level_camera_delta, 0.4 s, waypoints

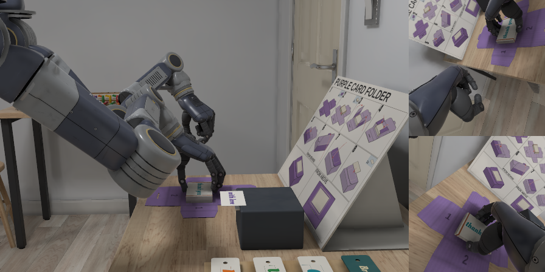R -19 343 971, 2 100 0, 100 -2 3, 55, tips 15 12 125, 21 82 126, 4 82 125, -12 81 122, -28 78 109. L -26 292 1191, 0 99 13, -77 -8 63, 3, tips 18 -33 106, 18 -60 108, 6 -44 74, -10 -40 66, -21 -39 60. Base. Camera 363, 0 22 98, 100 2 0

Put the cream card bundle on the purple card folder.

R500500500500499500504t500497500i500502500m500502500r500502500l500503500 L500500500500500500501t500500500i500500500m500500499r500500500l500500500 B500500500
